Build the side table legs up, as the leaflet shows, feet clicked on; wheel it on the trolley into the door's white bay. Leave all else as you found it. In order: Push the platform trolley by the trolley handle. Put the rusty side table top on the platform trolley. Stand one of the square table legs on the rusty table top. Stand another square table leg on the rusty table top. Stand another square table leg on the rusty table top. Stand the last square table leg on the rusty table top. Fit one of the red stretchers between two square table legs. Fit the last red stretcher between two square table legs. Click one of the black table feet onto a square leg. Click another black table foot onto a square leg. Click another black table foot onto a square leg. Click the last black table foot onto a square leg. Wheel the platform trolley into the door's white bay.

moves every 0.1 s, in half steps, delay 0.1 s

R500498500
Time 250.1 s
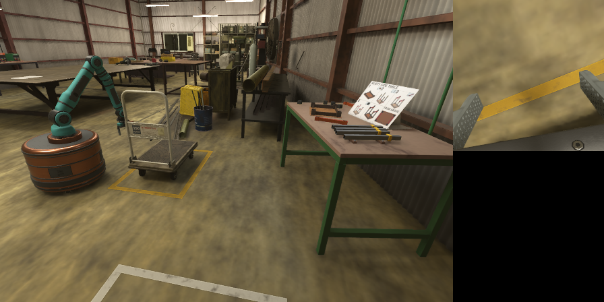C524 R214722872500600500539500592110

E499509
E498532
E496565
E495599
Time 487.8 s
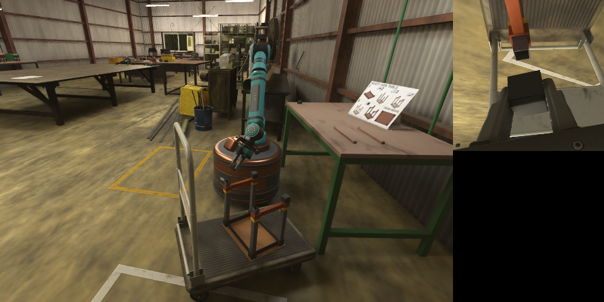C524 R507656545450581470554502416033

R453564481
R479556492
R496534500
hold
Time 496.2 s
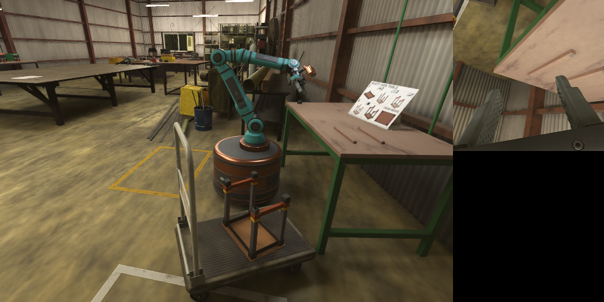C524 R636571673530569434571530564060

R559504617508454497500
R556506618509454498500
R554508620509454498500
R551512622511456498500
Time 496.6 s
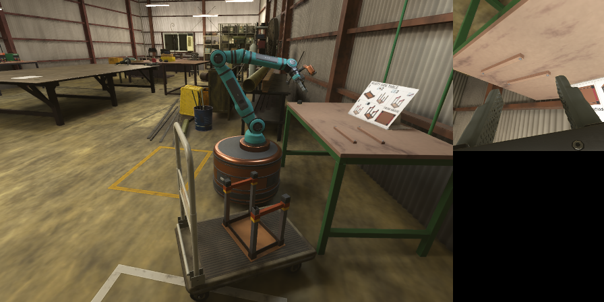C524 R645571692546571446553527581060

R548516624511456499500
R548518626511454499500
R545522628511454500500
R543524629511454501500
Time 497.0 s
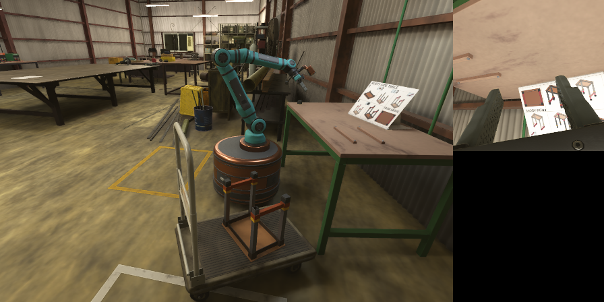C524 R655575717560573467525522594060

R539526631511456502500
R536528632510456502500
R535532634512456503500
R531536636512456506500
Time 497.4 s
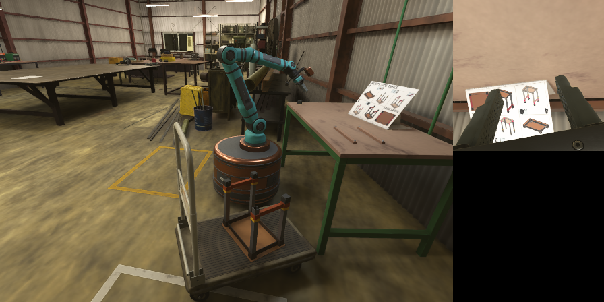C524 R661579738564575486501518598060

R530536634512456507500
R527538633509458505500
R526538632509460506500
R524540633509460506500
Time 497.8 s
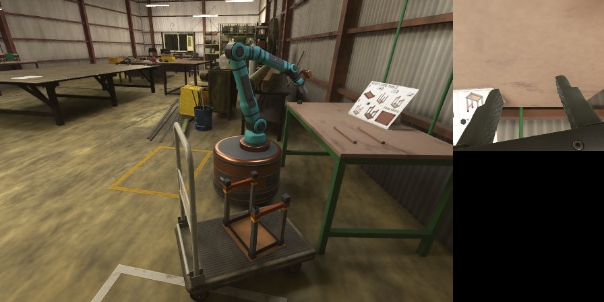C524 R666586762563578507474512596060

R523540632508462507500
R522538630506464507500
R521538630505464509500
R521540631504464509500
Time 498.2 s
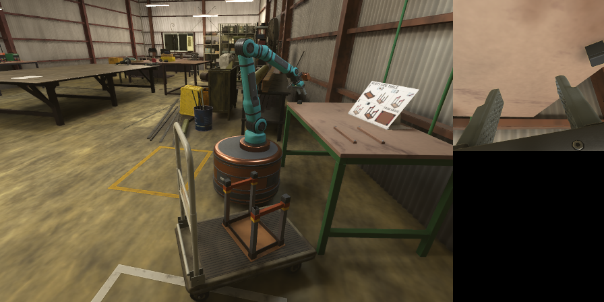C524 R671594788554580526449507586060

R520540629504466509500
R519538624504468508500
R516532605504474508500
R512524583503478505500
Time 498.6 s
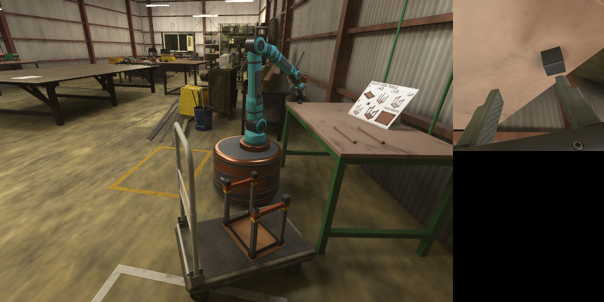C524 R674601809544582536434503575060

R508514547
R504504521
hold
hold
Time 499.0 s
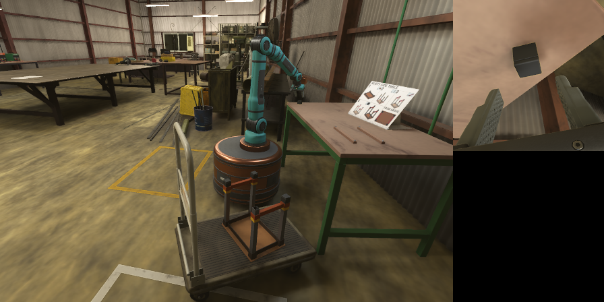C524 R675605820538583540427501568060

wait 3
R497498497
hold
R497496497
hold
hold
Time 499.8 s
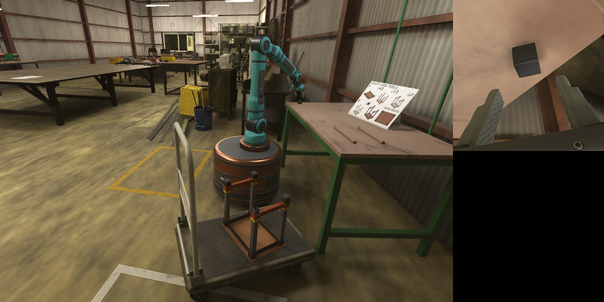C524 R675604820538583541427501568060

hold
R504520504
R510540510
R514554515500498500500
R514548515
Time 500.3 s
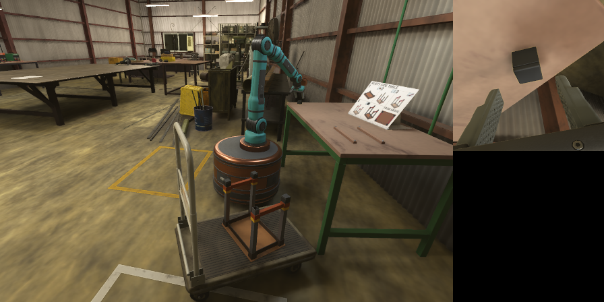C524 R677609821538583541427500568060

R509536510
R507528507
R505524506
R505522506
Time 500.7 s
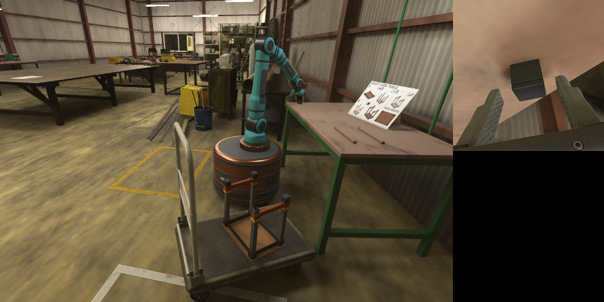C524 R679616823538583541426501567060

R503522506
R503520506
hold
R500504500
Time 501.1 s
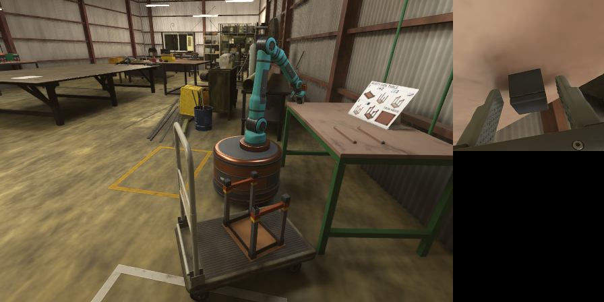C524 R680621824538583541426501567060

hold
R499498499500500500460
R499498499500500500460
R499498499500500500460
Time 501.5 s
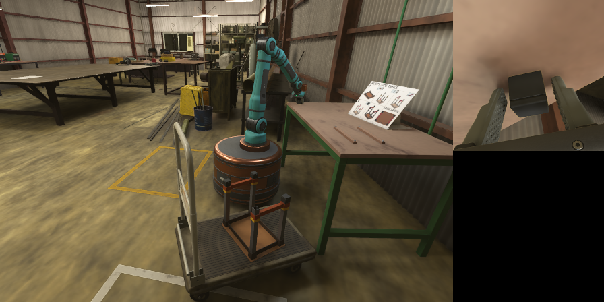C524 R680621824538583541426501567041

R499496499500500500466
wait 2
R499494499
R499474499
R499450499
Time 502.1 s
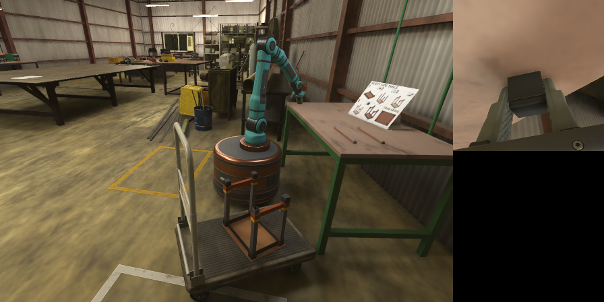C524 R680621825538583541426501567033

R499432499
R499430499
R499452499
hold
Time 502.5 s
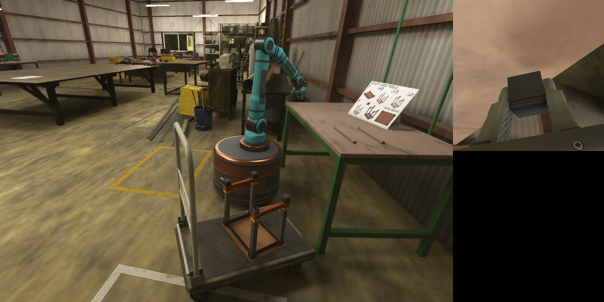C524 R680610824538583541426501567033

hold
hold
R496488469504504499500
R494478435507508499500
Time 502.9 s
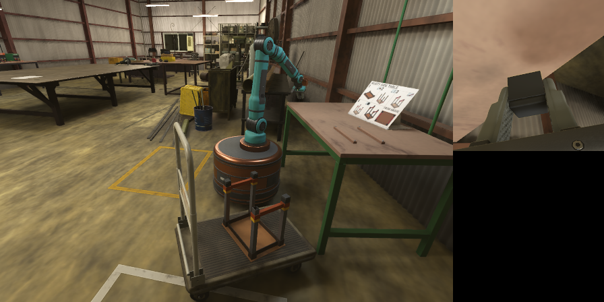C524 R680609824538583541426501567033

R491468399510510496500
R492466384510512496500
R493464375509514494500
R492464371507516496500
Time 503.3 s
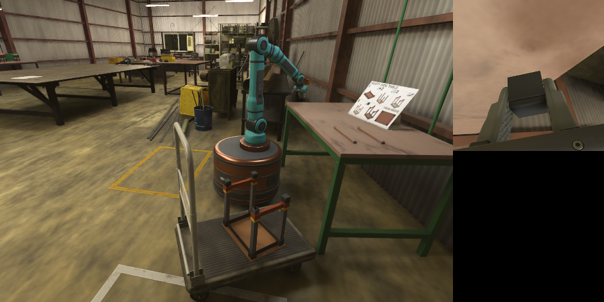C524 R679604807542579544431497572033

R490464370507516496500
R490464370508518497500
R491464372508518497500
R494466371507518498500
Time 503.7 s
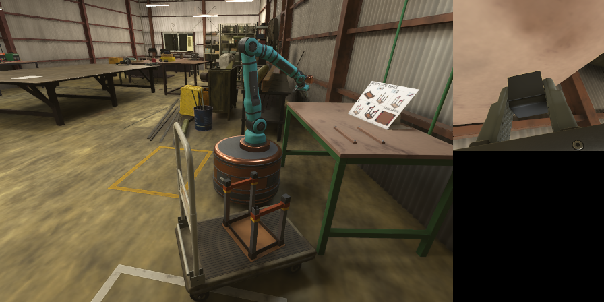C524 R677597783549576544438494579033

R494466372504516498500
R493466369503516500500
R492466371503516499500
R490468369504516501500
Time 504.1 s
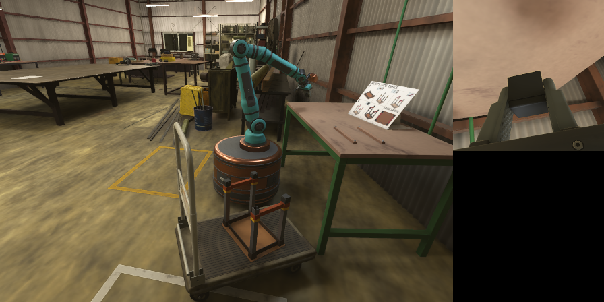C524 R676590756554573541447491585033

R489470370504516500500
R487472369503518499500
R484474369503518499500
R481478368503518499500
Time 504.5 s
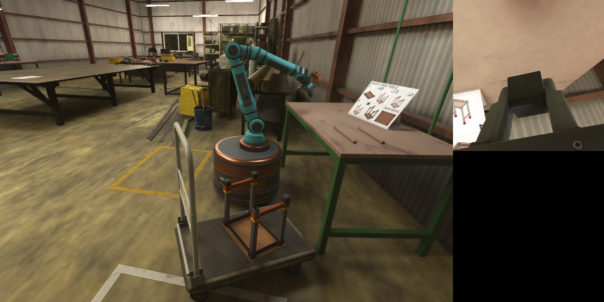C524 R674586736558572538455489589033

R478482367503518499500
R475486367501518498500
R474490367501520498500
R471494368501520498500
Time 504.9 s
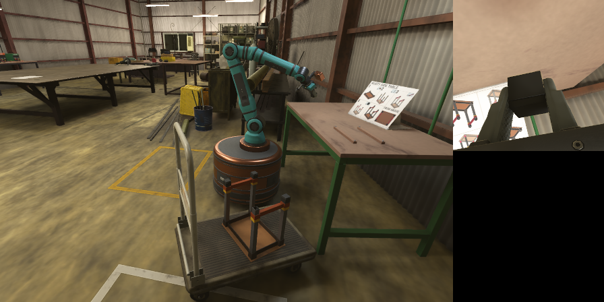C524 R670583712563570534465487593033

R468498367500522500500
R465502369500522500500
R464506368501522498500
R459508370499522498500
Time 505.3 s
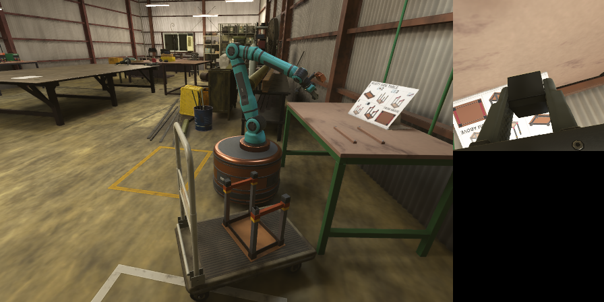C524 R664583688567569526477486596033

R455512369498522498500
R453514371496524499500
R451518371498524498500
R449520373496524498500
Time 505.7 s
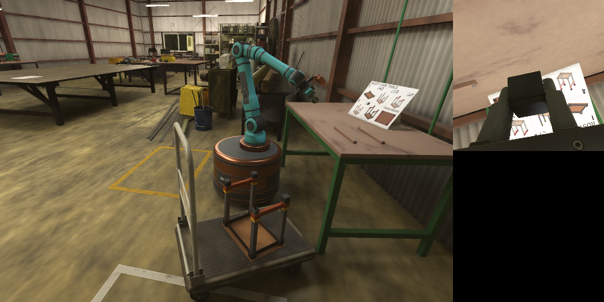C524 R655585662572567515492487599033

R446524375496526498500
R444528377496526500500
R441530380498526500500
R438532380498526498500
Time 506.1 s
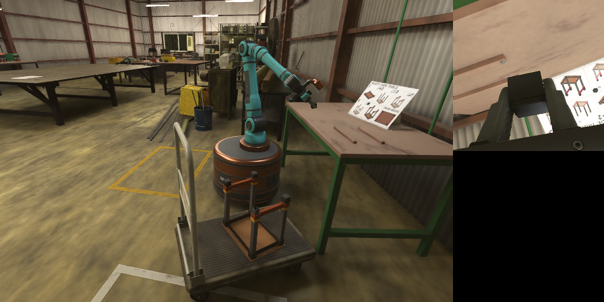C524 R646589642575566504505488599033

R437534380496526498500
R435536383496526498500
R434538385496524501500
R431540385496524501500
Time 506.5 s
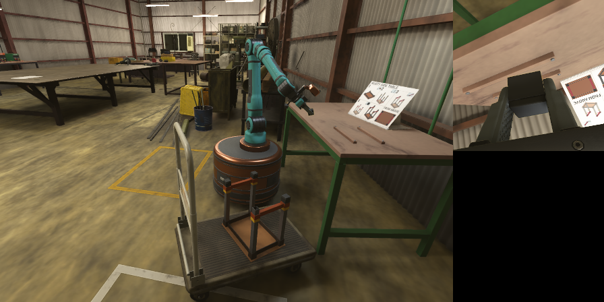C524 R635596621576565491521490597033

R431542387496524501500
R431542388498524501500
R431542390498524501500
R428542390499524503500
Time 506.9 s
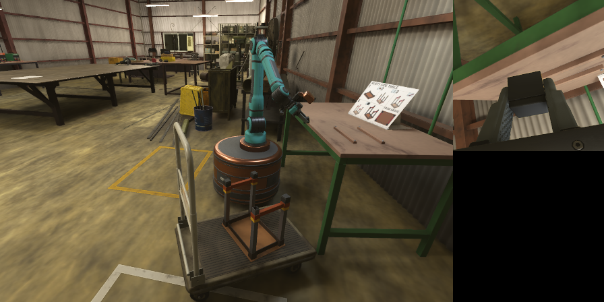C524 R622603600574564479534491593033

R427542391499524503500
R427544392499522503500
R427544393499522503500
R426544392499522503500
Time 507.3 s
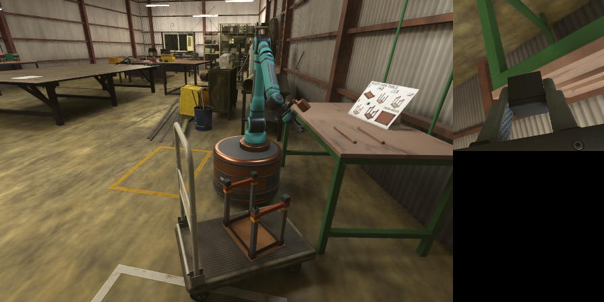C524 R609611580569565469547492588033

R426544393499520503500
R426544393500520504500
R426544393501518504500
R426544396502518506500
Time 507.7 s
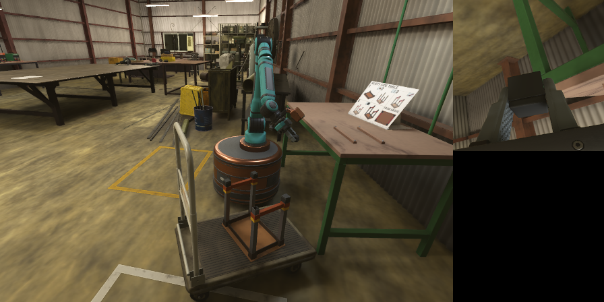C524 R596619561564566460558492581033

R426544396504518505500
R425546397504518505500
R425548396502518506500
R423548397502518506500
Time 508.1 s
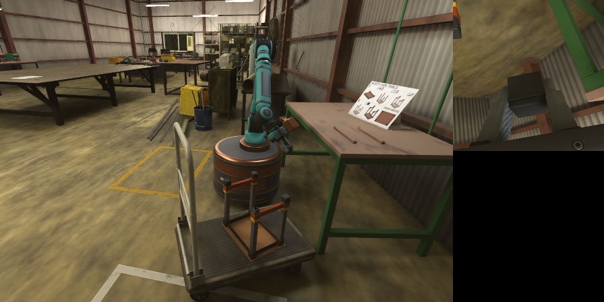C524 R582628542558569455567492574033

R425548398503518506500
R425550397503516506500
R425552399503516508500
R425552399505516510500
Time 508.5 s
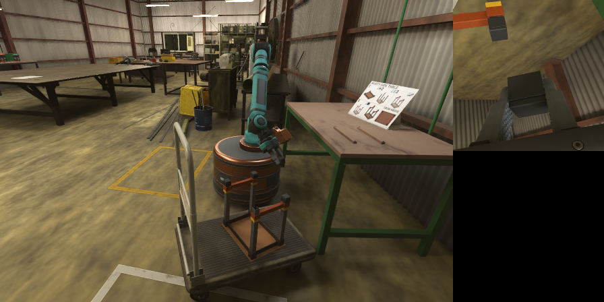C524 R567638521549572451575494566033

R424550399505516510500
R424550401505514509500
R424552402505514509500
R423552402507514510500
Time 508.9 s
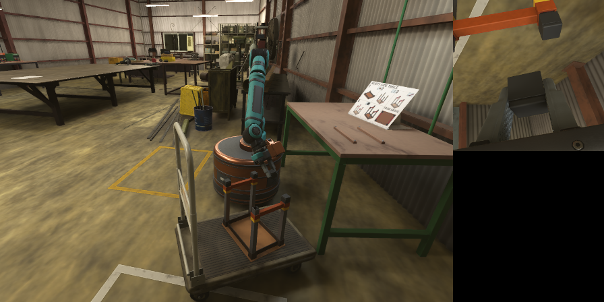C524 R553647502540576450581496558033

R424556403506514512500
R426558406505514511500
R434564418503512509500
R447568434504510509500
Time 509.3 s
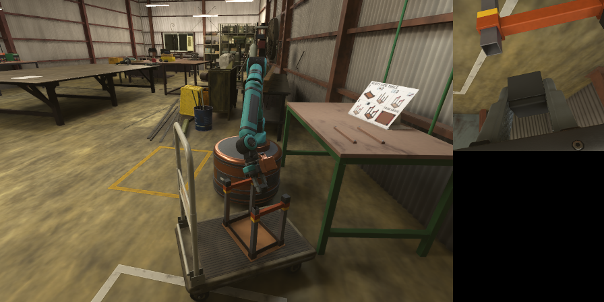C524 R539658485531581450586498551033

R468566460
R487556483501504503500
R497534498
R499514502
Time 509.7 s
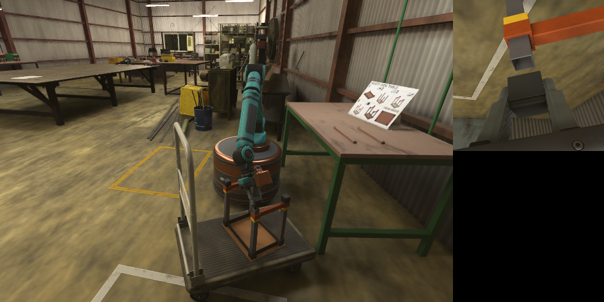C524 R535668480528582450587500549033

hold
hold
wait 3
R503498502
hold
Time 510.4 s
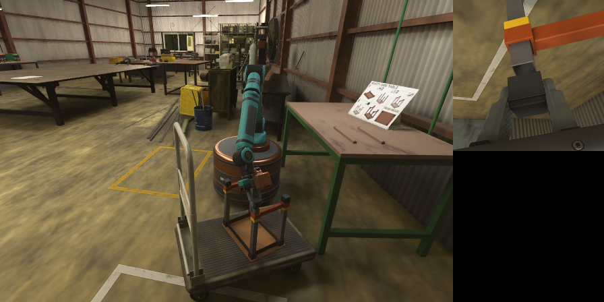C524 R535670480528582450587500549033

hold
R499496502
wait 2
R498506503
R495516504
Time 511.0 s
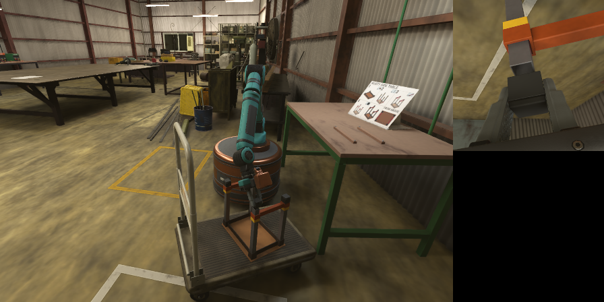C524 R535670480528582450587500549033

R496522503
R497520501
R500518500
R499516502
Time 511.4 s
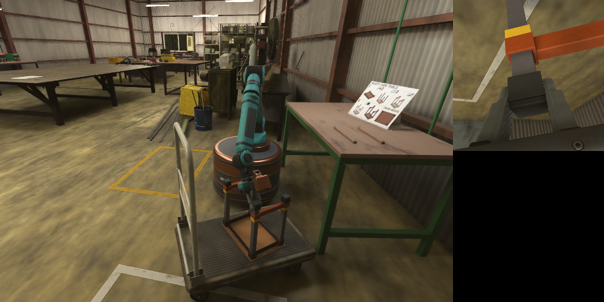C524 R535674481528582450587500549033

R499512502
R500506500
hold
hold
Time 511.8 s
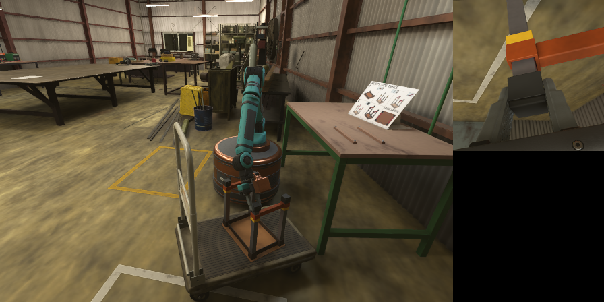C524 R535676481528582450587500549033

R502512501
R502524501
R500532500502500501500
R501526498
hold
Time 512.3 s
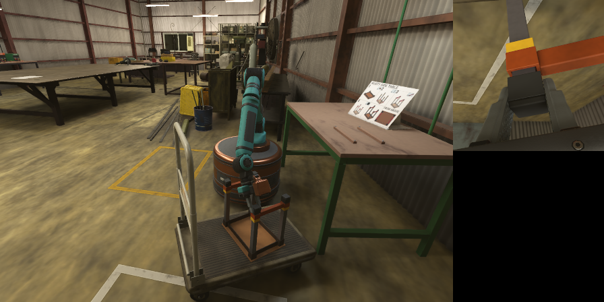C524 R535680481528582450587500549033

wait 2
R502504501498500499500
R502494501
R500492500
hold
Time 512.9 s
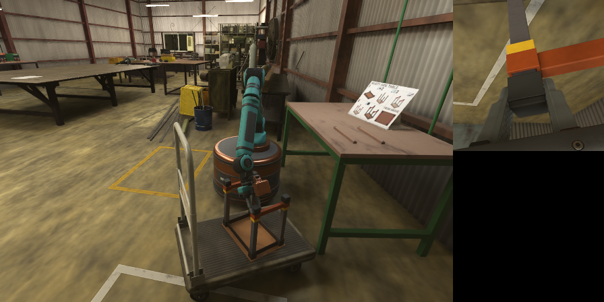C524 R535680481527583451587501549033

hold
R500494500498500499522
R500496500
hold
R501494503
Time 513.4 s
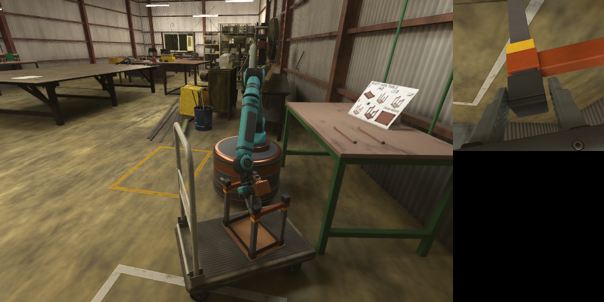C524 R535679481527582450587501549055

R498476508
R492452514
R487426523
R484410528500500500525
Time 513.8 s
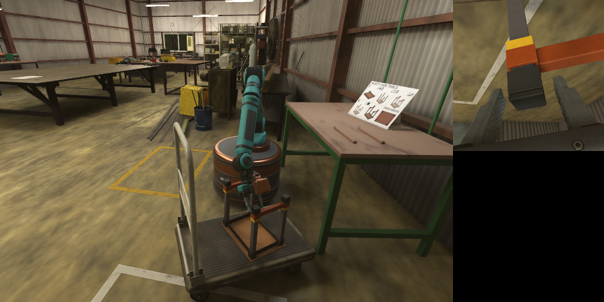C524 R534674482527582450587500549055

R479396530499500502500
R472390530497502505500
R459388528495504509500
R448386524492504514500
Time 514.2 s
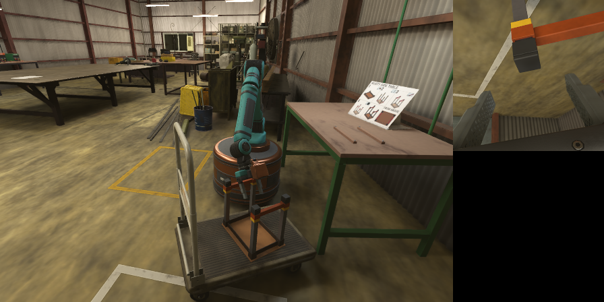C524 R530656487525582449588503548080

R438388521491504516500
R435388520490506519500
R432390518492506520500
R430392518491506522500
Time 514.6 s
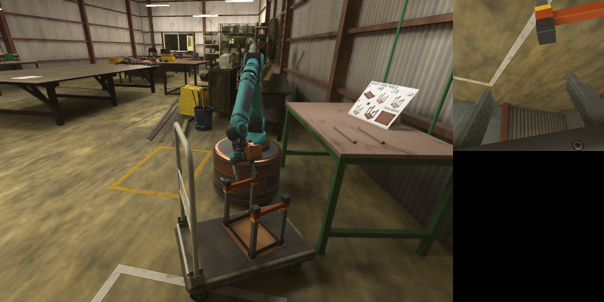C524 R519636491515581444588515545080

R427394517491506522500
R427394517491506522500
R425394517491508522500
R423394519492508523500
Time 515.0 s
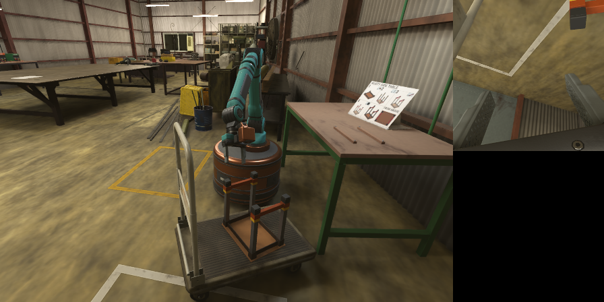C524 R505616494502579439587529540080

R421396519491508524500
R418398518493506525500
R414400517493508525500
R408406517496508524500
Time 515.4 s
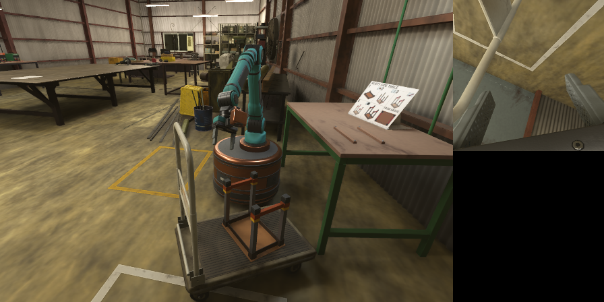C524 R492600497489576435584542535080

R402414518496510524500
R394422517497510523500
R386438515499512523500
R385452514502512522500
